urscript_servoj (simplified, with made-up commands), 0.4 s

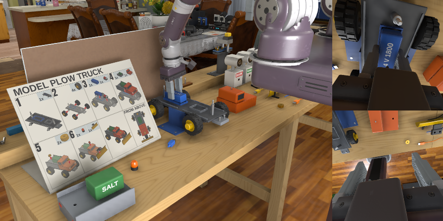R joints 8 8 4 120 1 48 -9, 374 -231 1188, 1 1 -100, 1 -100 -1, 94. L joints -14 60 26 57 9 38 7, 534 51 903, -2 -10 -100, 1 -100 10, 34. Torso joints 839. Base. Camera -259 852 1329, 66 -63 -40, -69 -72 -2
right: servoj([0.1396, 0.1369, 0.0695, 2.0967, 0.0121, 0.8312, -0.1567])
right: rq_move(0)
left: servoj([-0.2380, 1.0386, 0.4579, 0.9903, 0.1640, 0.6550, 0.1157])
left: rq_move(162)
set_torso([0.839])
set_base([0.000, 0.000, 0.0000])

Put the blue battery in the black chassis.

right: servoj([0.1389, 0.1382, 0.0695, 2.0955, 0.0118, 0.8315, -0.1557])
left: servoj([-0.2445, 1.0434, 0.4603, 0.9885, 0.1327, 0.6351, 0.1437])
left: rq_move(189)
set_base([0.000, 0.000, 0.0002])
